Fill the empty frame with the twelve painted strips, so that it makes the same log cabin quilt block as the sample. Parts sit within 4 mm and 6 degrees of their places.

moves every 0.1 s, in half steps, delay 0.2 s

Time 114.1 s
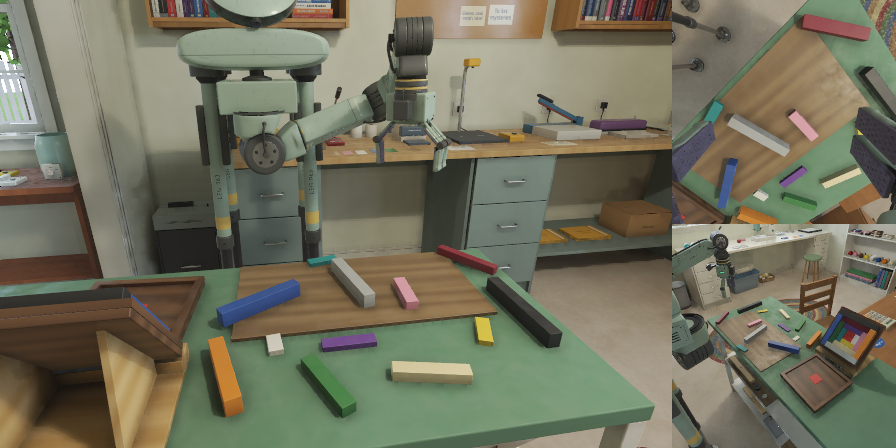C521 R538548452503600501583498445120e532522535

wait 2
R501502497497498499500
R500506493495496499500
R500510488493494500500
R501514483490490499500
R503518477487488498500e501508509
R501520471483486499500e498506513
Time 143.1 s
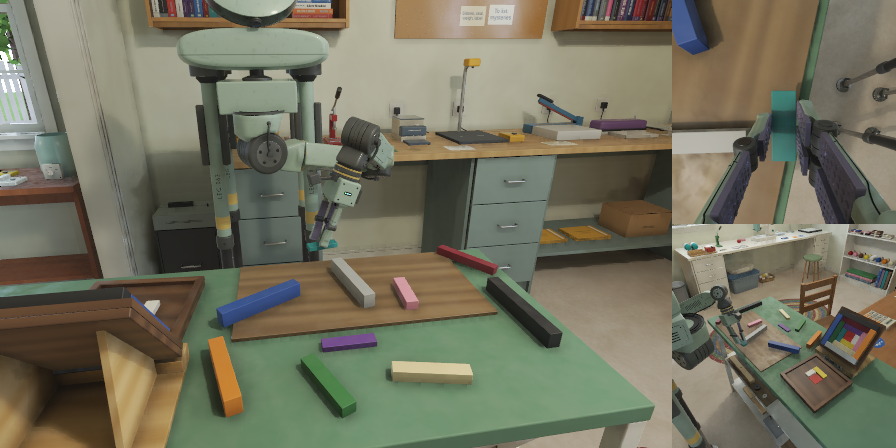C521 R492592459465593487464500593023e531569550

R439484429500472500500
R423488418498464501500
R415490413498460501500
R406492414498460501500
R401494417498460501500
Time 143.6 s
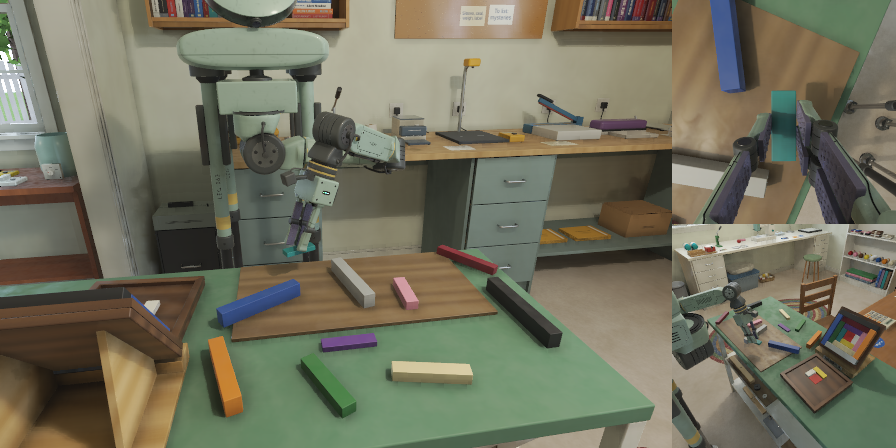C521 R477587443469593480444499583023e538560533

R397496422497458502500
R396498427496458500500
R393500434497458499500
R390500438498458501500
R388502446498458501500
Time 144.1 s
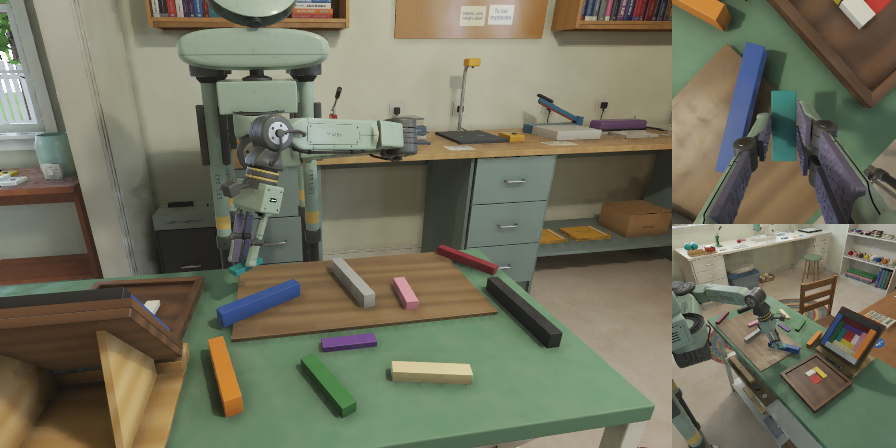C521 R452586423479593470418500557023e539542498

R384504451498458501500e410448354
R380506455498458501500
R380510460498460501500
R378512468498460501500
R381516473498462501500
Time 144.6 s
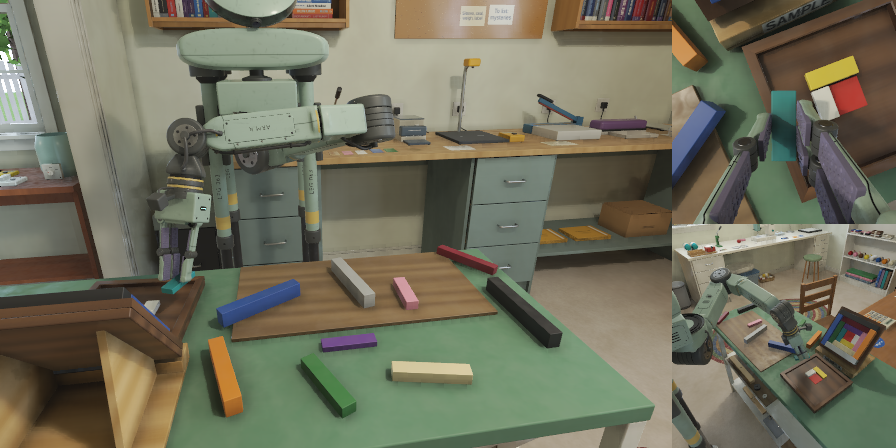C521 R422587410491593464403500524023e518526459

R392520479498464501500
R412524485497472499500
R437526491498480501500
R463524497498488501500
R485516498
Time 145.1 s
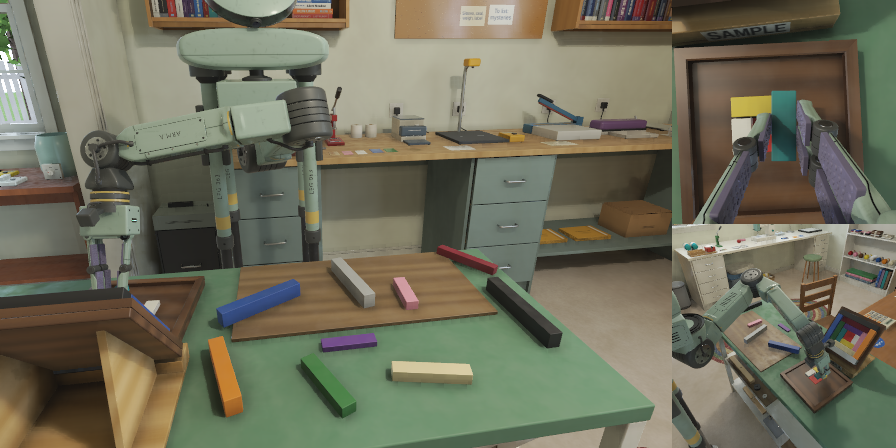C521 R396592404502593462400500495023e485521436

hold
hold
hold
R500510500
R500522500
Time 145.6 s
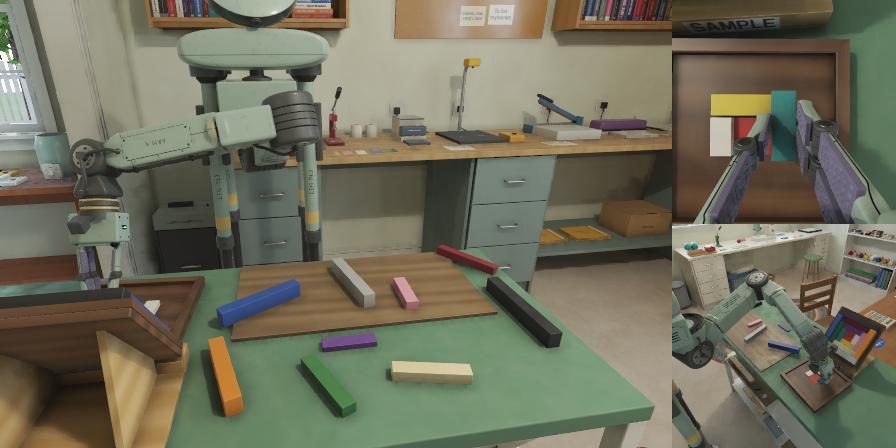C521 R392595404503592462400500491023e479522433

R501526502
R503522501
R503516501
R503512501
hold
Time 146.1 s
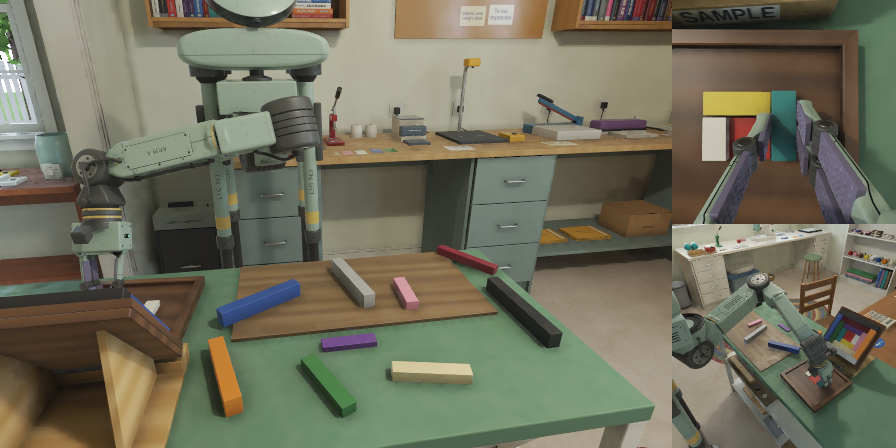C521 R393600404503592462400500491023e479524432

hold
hold
R500500500500500500514
R500500500500500500512
hold
hold
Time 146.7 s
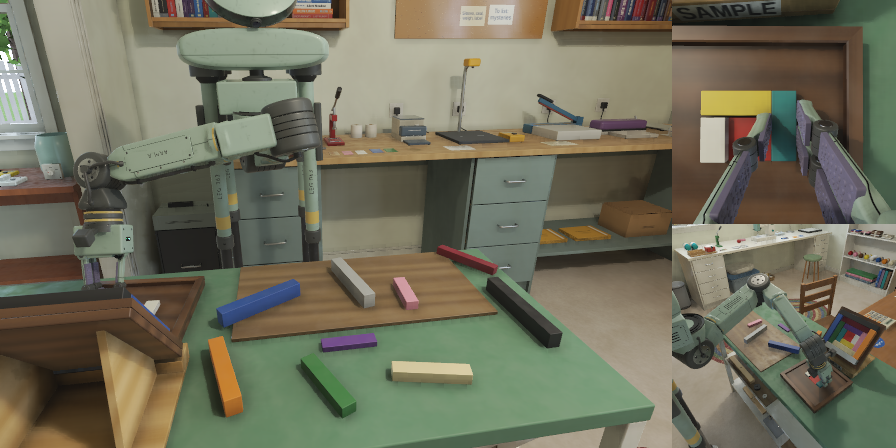C521 R393601404503592462400500491024e479525432

hold
hold
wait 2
R500480500
R506458499500498500500
R532442502497486499500e524490513
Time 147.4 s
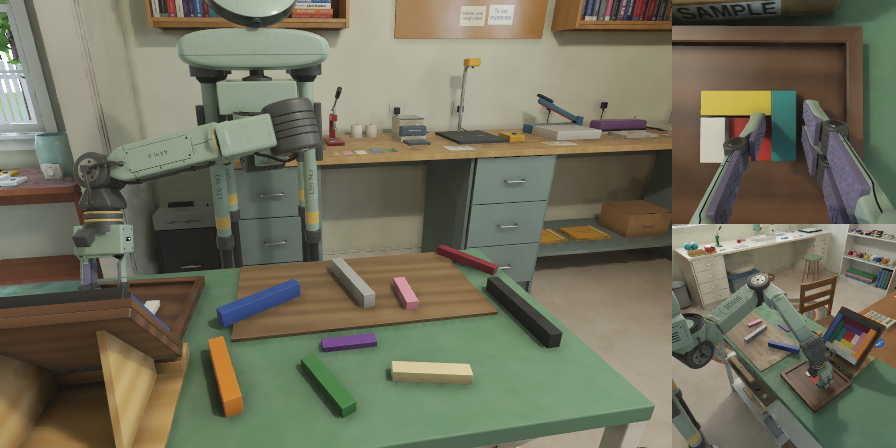C521 R393601404503592462400500491036e479525432

R565444503495474499504e546502519
R595456503489460497500e559496528
R615468501488452496500e561478540
R627478498487446494500
R630486495489444493500
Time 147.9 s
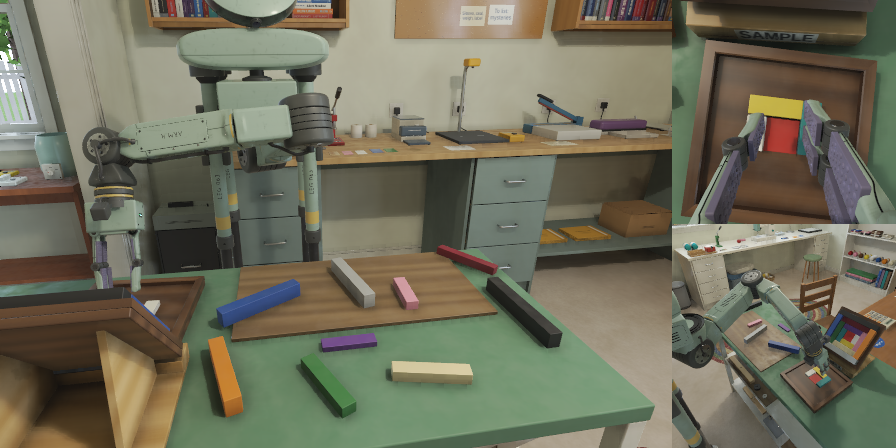C521 R404589404510591460403499475040e488523436

R628492491491446493500
R627494489493446492500
R629498486495444491500
R626500480495444491500
R626502476495444491500
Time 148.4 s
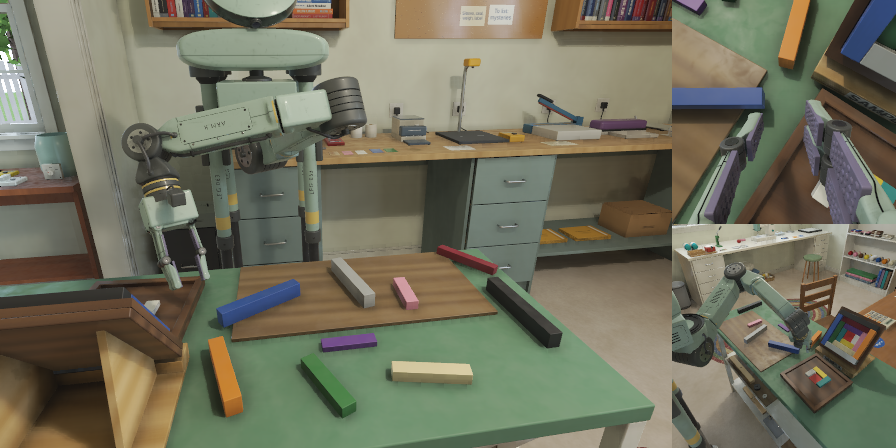C521 R437585403533586462425499434040e503517448

R625502474496444493500
R624504470499444494500
R622506466499446494500
R616510463499448494500
R614512460500448496500
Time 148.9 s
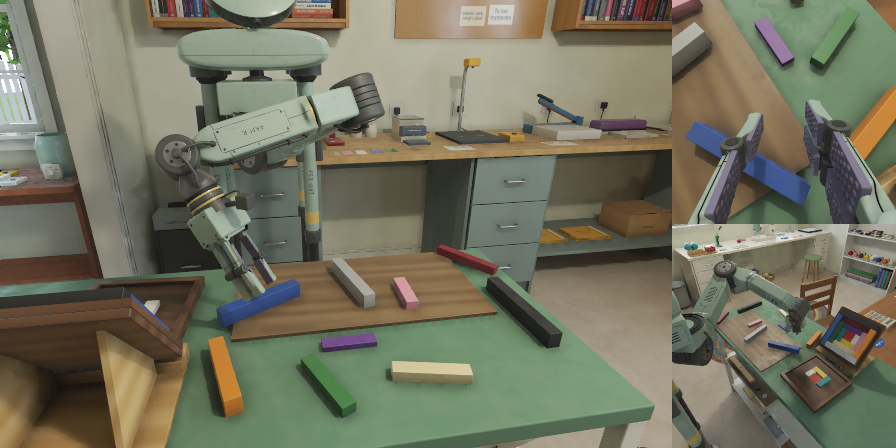C521 R469585397553583481466500406040e511516457

R603516462499454498500
R584518466499462498500
R561520473499472498500
R534518482499484498500
R515512491
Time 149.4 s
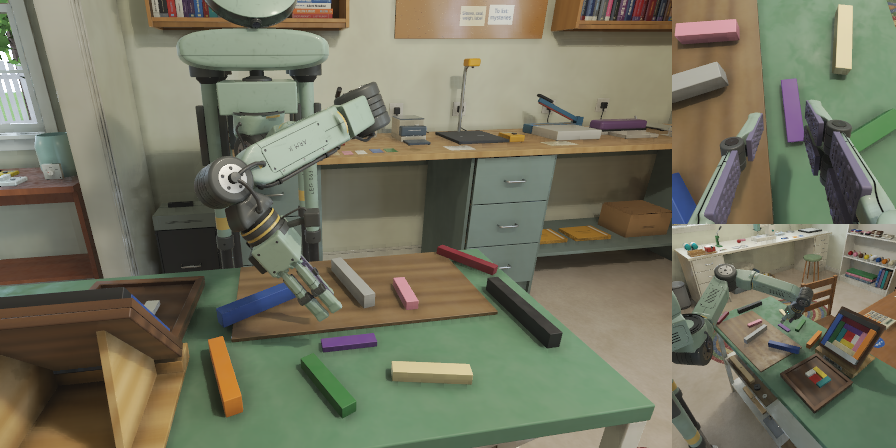C521 R496589388558581506509501400040e513521456

hold
hold
hold
hold
R503518501499500510500
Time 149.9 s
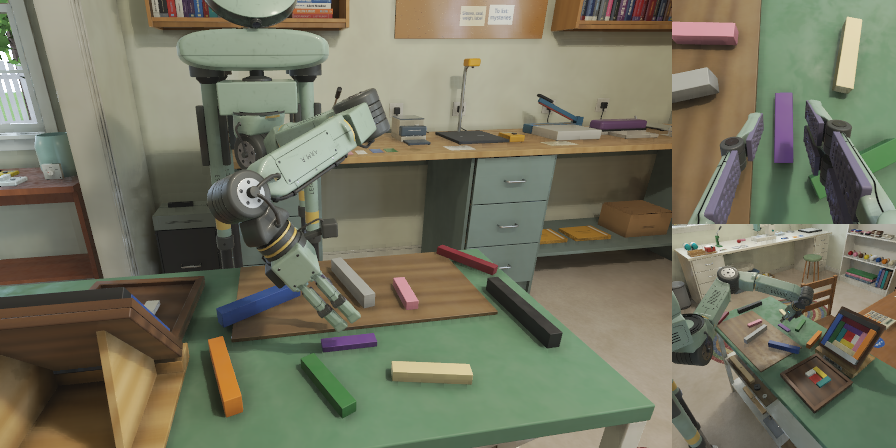C521 R501591386558581510516500401040e513523455

R508536502496498521500
R513550502496498528500
R513550502496500528500
R508544502496500524500
R505532501496500516480
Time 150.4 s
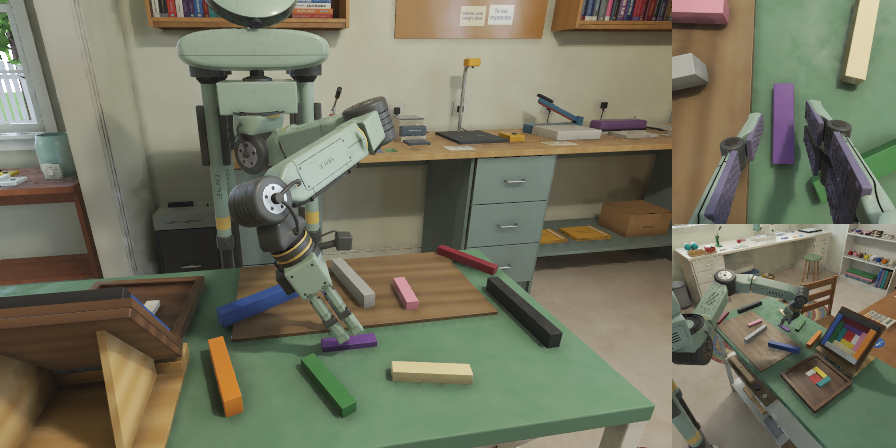C521 R503599386546588508516500401040e517527458

R504516500
R504506500499500503500
hold
R500500500
hold
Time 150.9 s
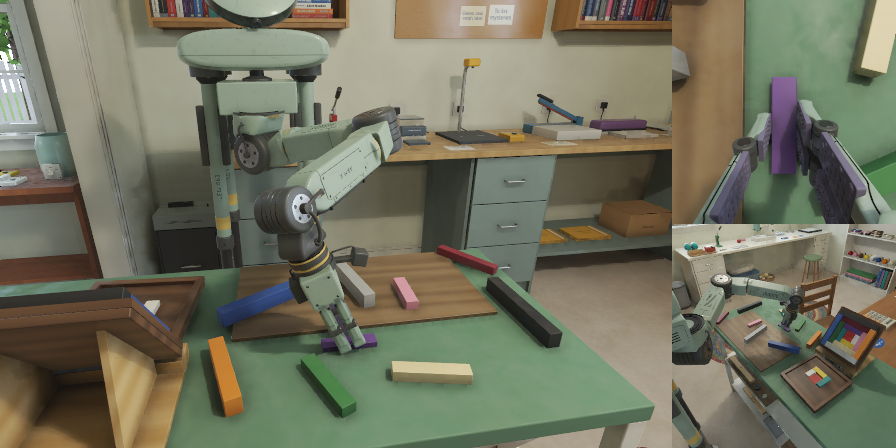C521 R504604386537593506516500401024e522532462

R500500500500500500494
hold
hold
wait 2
R500478500
R500456500e500486504
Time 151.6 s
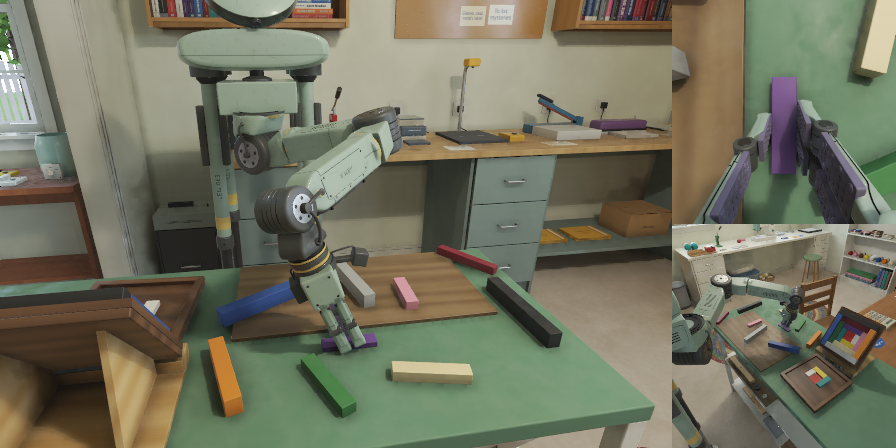C521 R504604386537593506516500401023e522533462

R501440502
R501440502
R500460500
hold
hold
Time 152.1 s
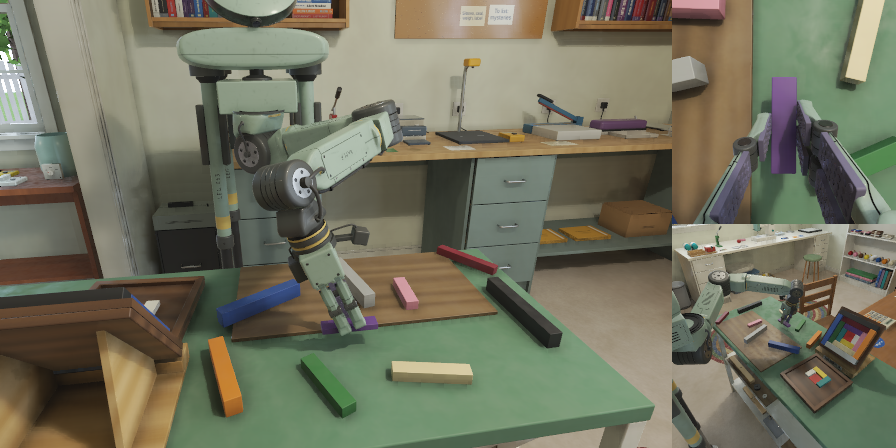C521 R504594386537593506516500401023e522528463

hold
R490492503500510500500
R476484507500522500500
R460480510500536500500
R448484515500548500500
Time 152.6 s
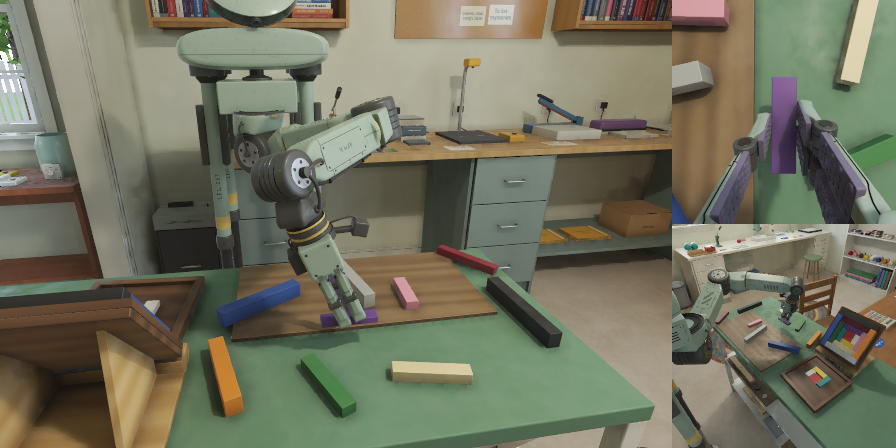C521 R503591386537593505514500401023e521527463

R439488518500556500500
R434490518501560502500
R430492519501562502500
R430494519501564502500
R430496519500564500500
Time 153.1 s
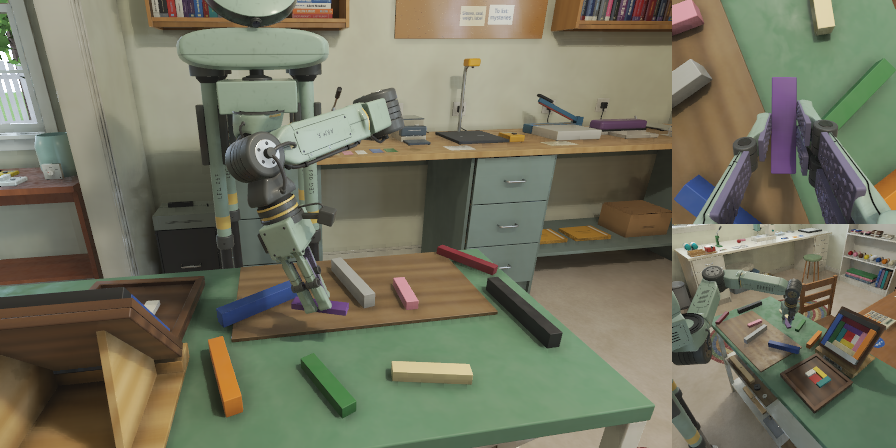C521 R490588390536593489472500404023e523523468

R431498521500564500500
R428498520501564502500
R431498521501562502500
R430498519501562502500
R431500521501562502500
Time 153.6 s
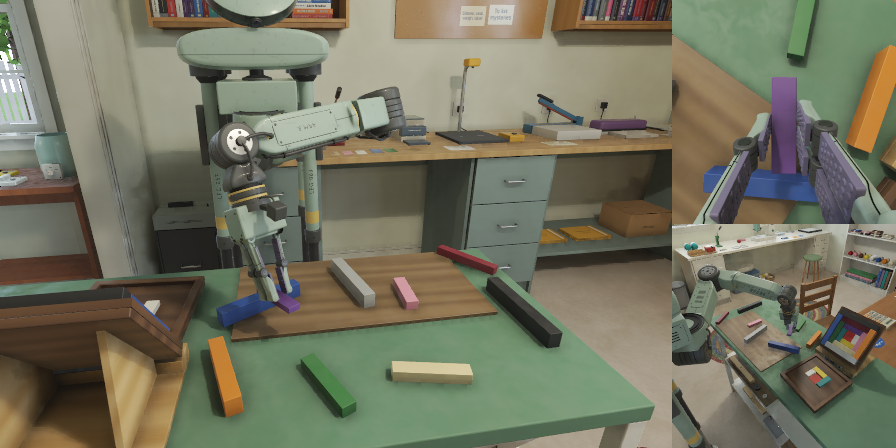C521 R472586395525593472424500435023e525523471

R428500520500564500500
R431500521500562500500
R426502521501564502500
R429502522501562502500
R431502521501562502500e500532484
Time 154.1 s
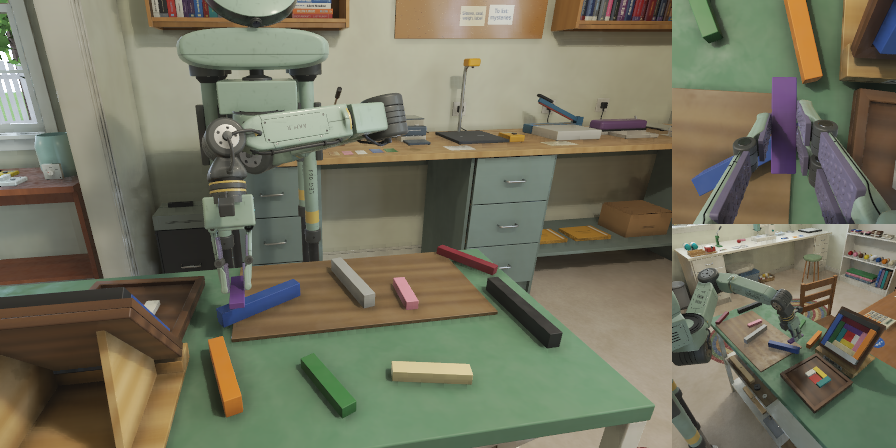C521 R454586400506593463401500485023e526527471

R431502521500562500500
R429504522500564500500
R429506522498564501500
R428506524501564502500
R430506523501564502500
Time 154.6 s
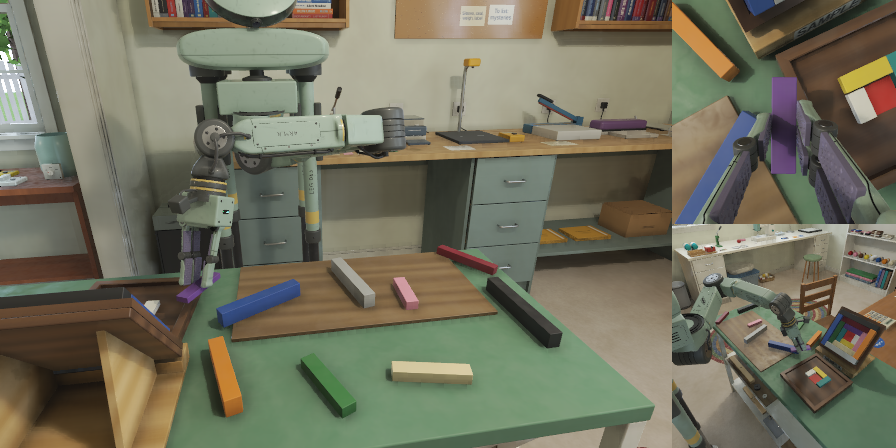C521 R436587406486593466408501539023e525533466

R429508522501564502500
R429510522500562500500
R430512523500562500500
R431514525500562500500
R438518521501556502500
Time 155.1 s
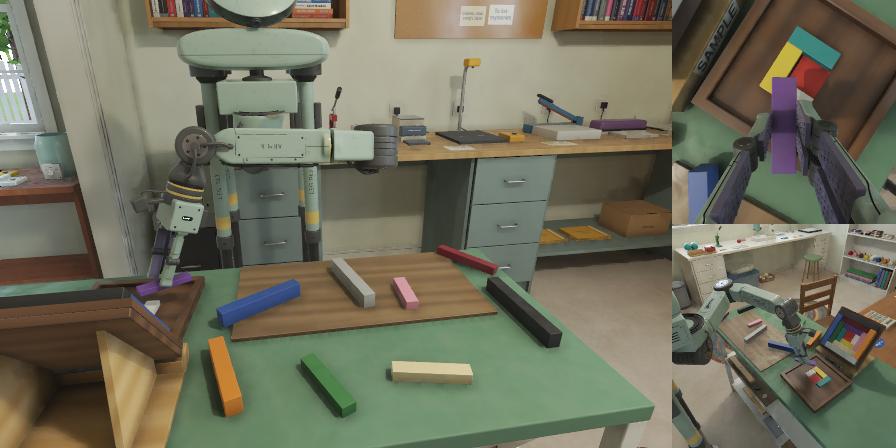C521 R417589411469593479443500582023e520540457

R449520516501548502500
R463522513498536501500
R476522507498522501500
R489514504500510500500
hold
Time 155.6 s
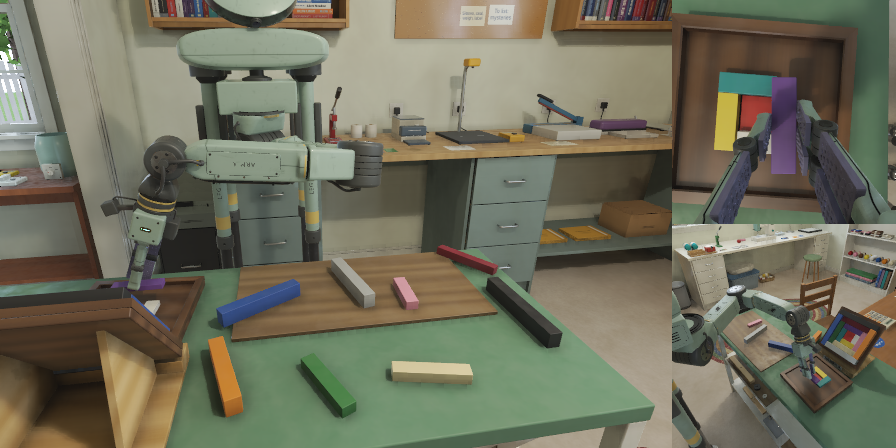C521 R403593416463593495486500599023e511546447

hold
hold
R500510500
R500520500
R500526500
R501522497
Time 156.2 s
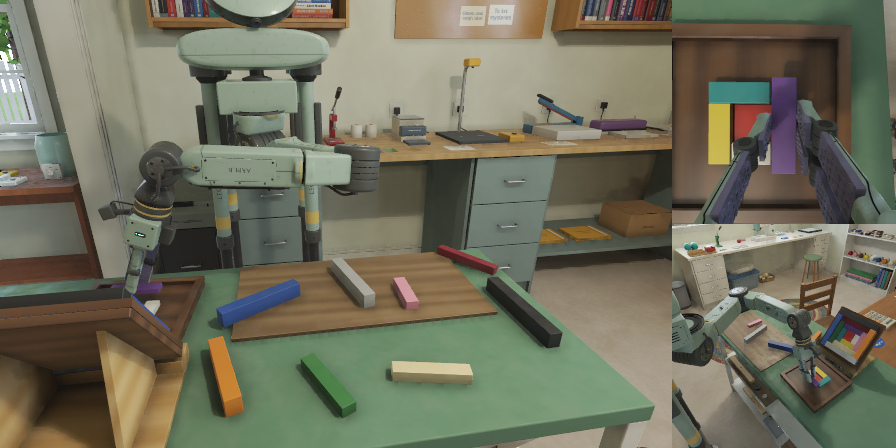C521 R401596417463593497491500600023e510547445

R501516497
R501512497
hold
hold
hold
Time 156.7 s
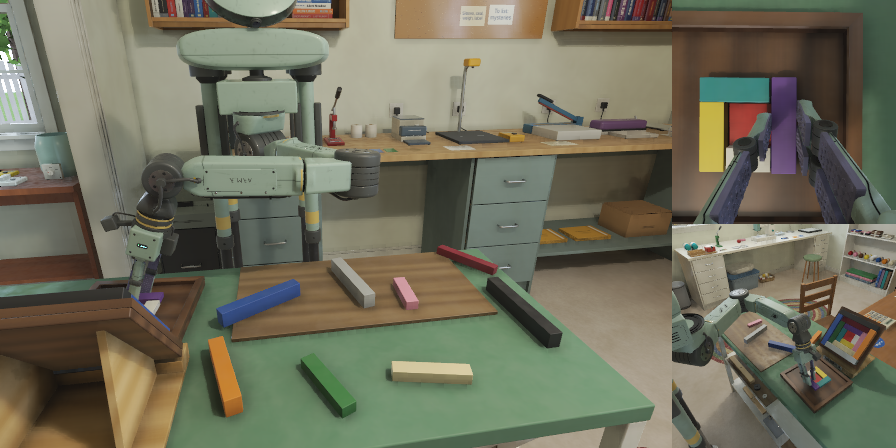C521 R401601416463593497491500600023e510550445

R500500500500500500514
R499500498500500500512
hold
R500500500
hold
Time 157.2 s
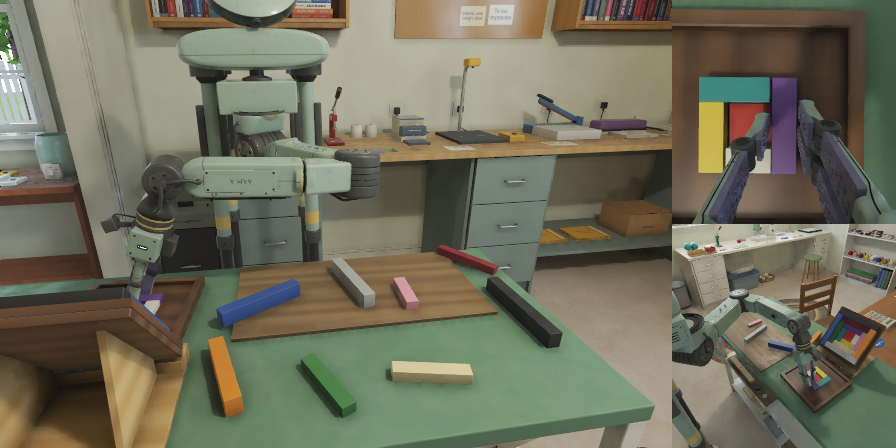C521 R401601416463593497490500600030e510550445

hold
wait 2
R500480500
R504458500498498501500
R529444501499490503500
R559446504499480505504e552490552
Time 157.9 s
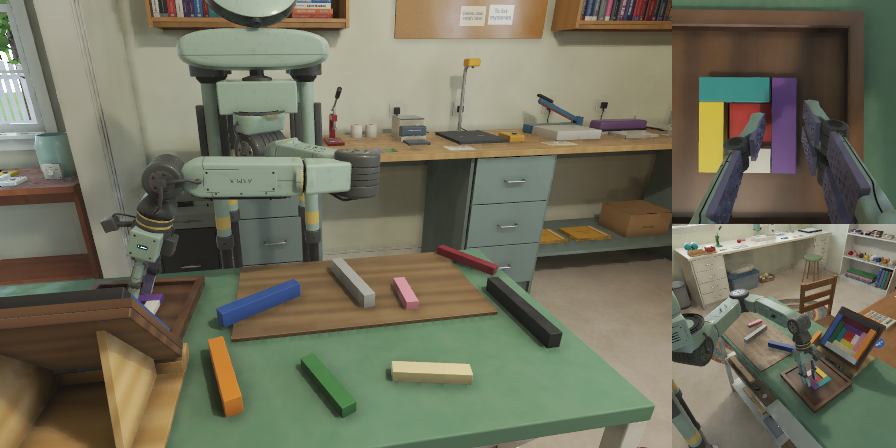C521 R401600416463593497491499600036e510550445

R592456506498468508500
R610468509499462510500
R616480507499458510500
R618486506496458509500
R619490508496458509500
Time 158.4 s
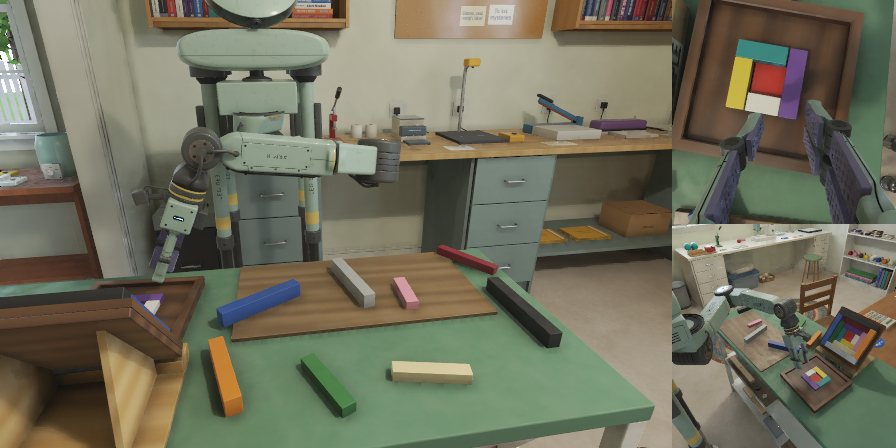C521 R418588417459590487470500595040e524547462

R623492508495456508500
R623496508497456507500
R623498508496456505500
R623498508498456504500
R625498509497456502500
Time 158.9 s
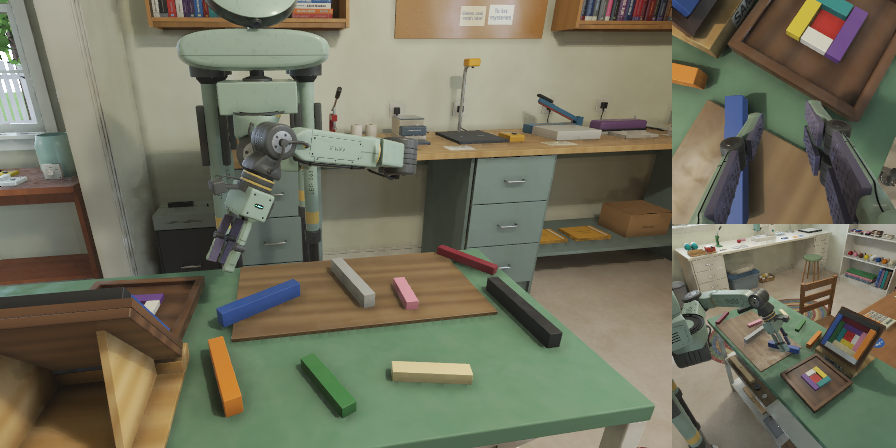C521 R449585420461586468437500578040e539553497

R622500509497458502500e495526608
R623502508497458502500
R621504507497458502500
R623506508496456500500
R625506509497456499500
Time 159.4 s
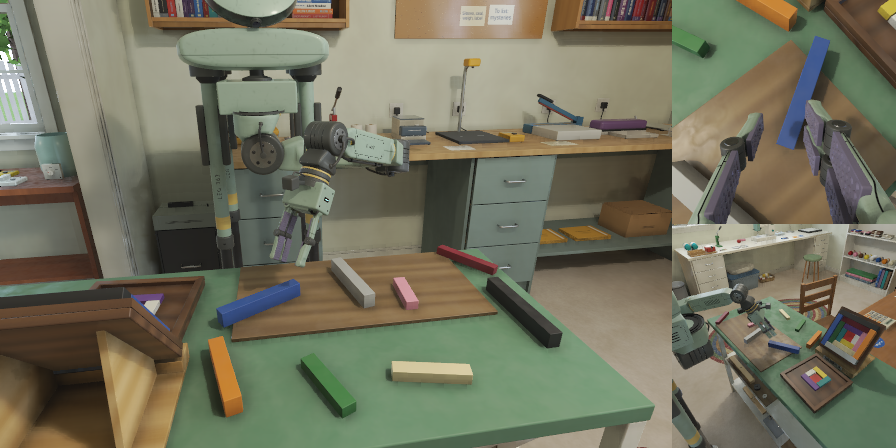C521 R480585422473584452413499548040e539560527

R622508509497456499500
R625510509499456498500
R620512510499458498500
R610514509499462498500
R591516508500466500500
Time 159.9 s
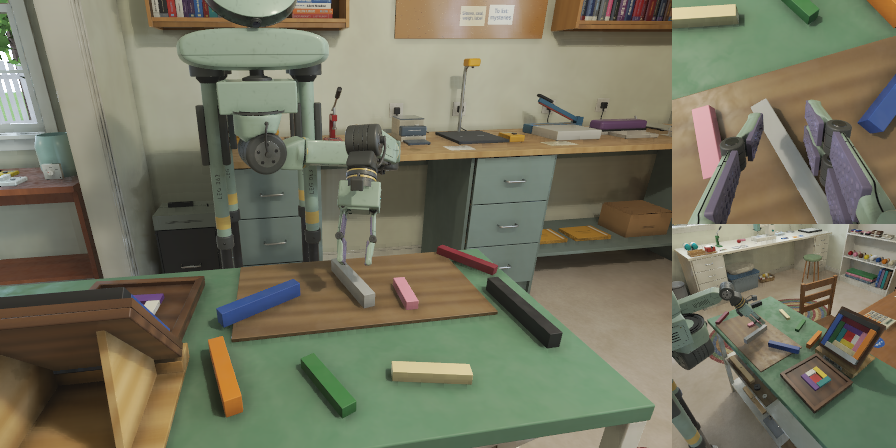C521 R512587424493582443401499512040e534562544

R566518505500476500500
R539516502499486498500
R517510501
R505504501
R500500500502498499500
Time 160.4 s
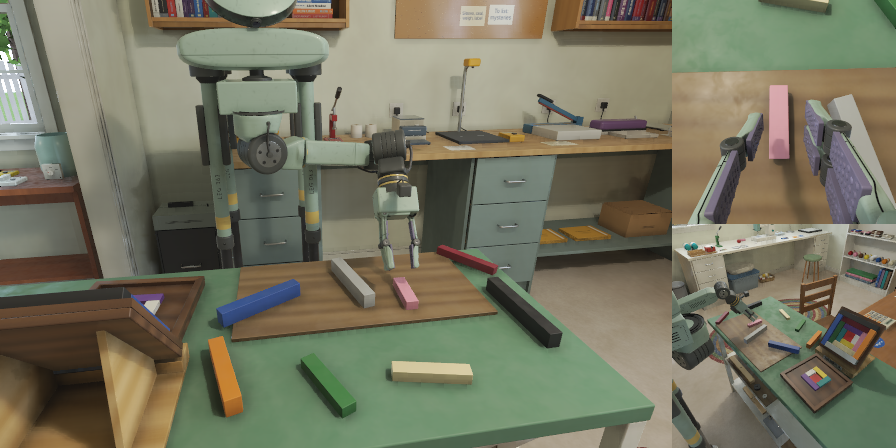C521 R533591426507582443401499487040e532564549

hold
R499500498500500500500
hold
hold
R500514496518500503500
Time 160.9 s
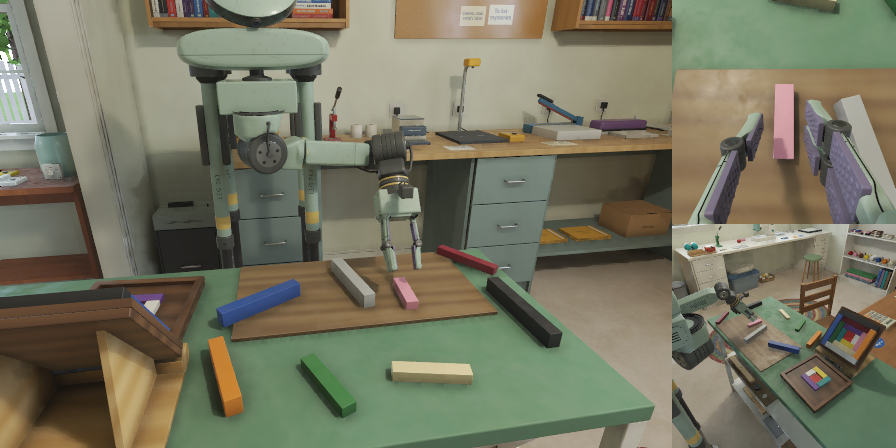C521 R534591426508582443401500485040e532563549

R501528490538500505500
R502536485551500507500
R502534485551500507500
R503528489544500507500
R500518493530500503480
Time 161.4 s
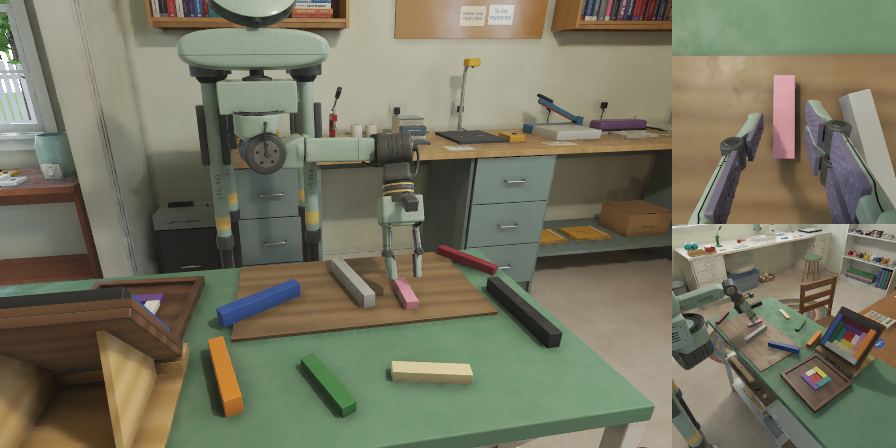C521 R534596425505592462401500486040e537555537

R500510496517500501500
R501504497
hold
hold
hold
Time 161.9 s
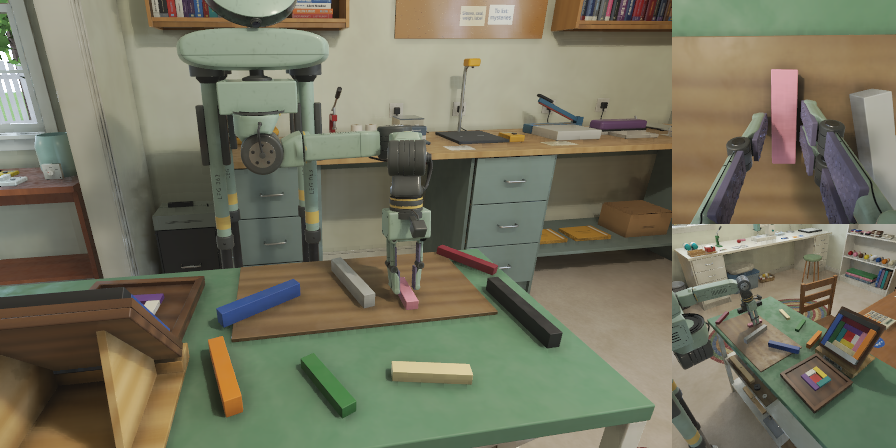C521 R534600423502599485401500486028e540548521

R499482498
R499464498500500500494
R500450500
R500450500
R500466500
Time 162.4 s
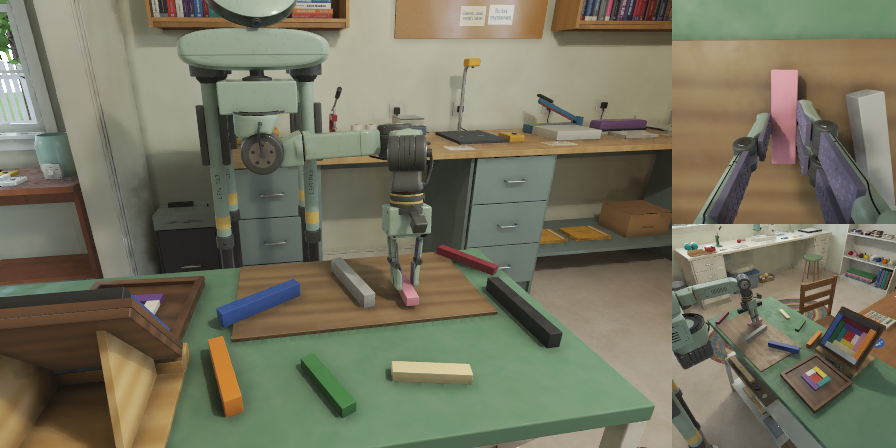C521 R534597422502599485401500486024e540546521

hold
hold
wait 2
R500498500
hold
hold
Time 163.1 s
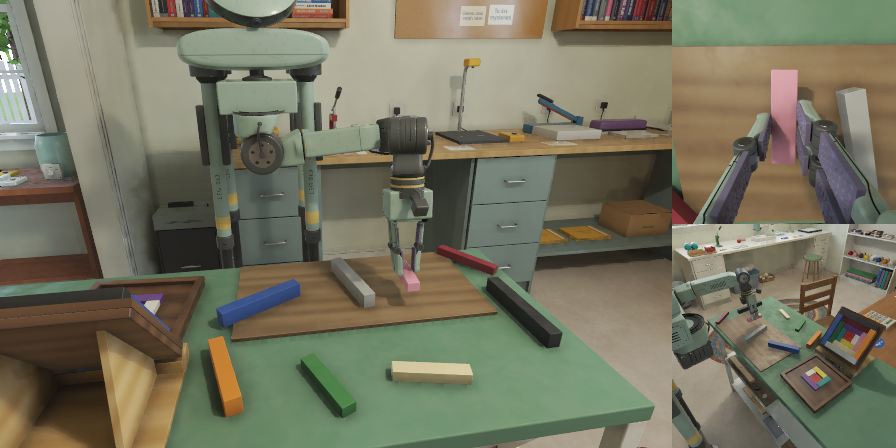C521 R534590422502599485401500486023e540543521

hold
R483492499
R463482497
R430478493
R408482490500502500500e501490474
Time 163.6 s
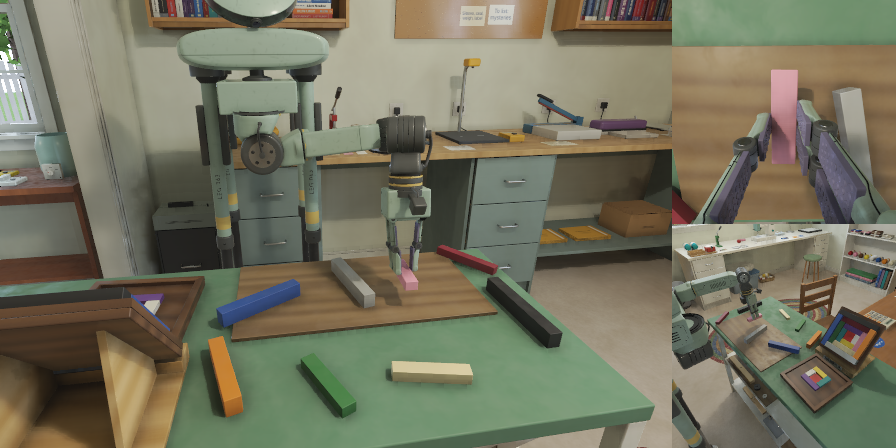C521 R532589422502599485401500486023e540542521

R388486488
R381490488
R375492486
R375494486499502503500
R373496487
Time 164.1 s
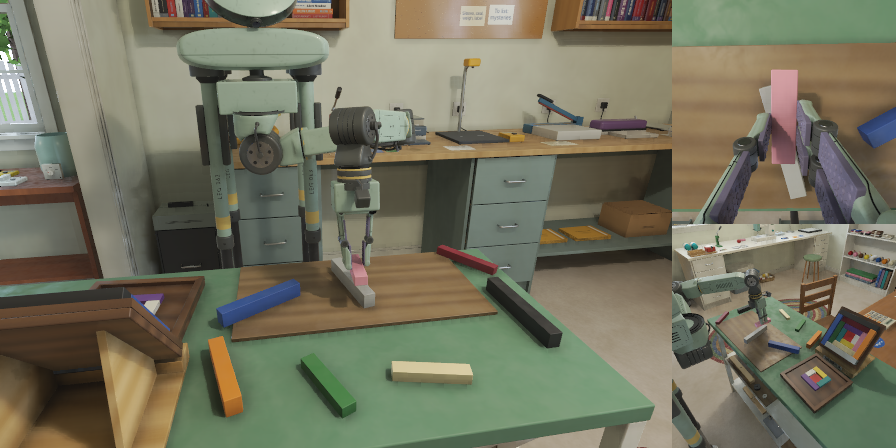C521 R506585419503599485401501486023e539538513

R373498487
R375500486500502500500
R373500487
R373502487
R373502487499502503500e454486397
